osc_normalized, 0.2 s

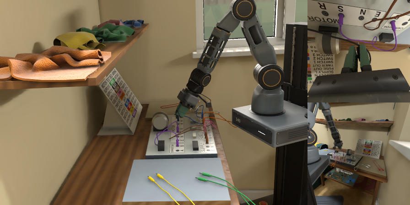R 429 -144 148, 52 -12 -85, 10 99 -8, 10. Base. Camera 1025 1191 676, -32 -90 -31, -93 35 -6

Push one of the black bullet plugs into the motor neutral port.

[0.014, 0.034, -0.182, 0.078, -0.017, 0.024, 0.99, 0.000, 0.000, 0.000]
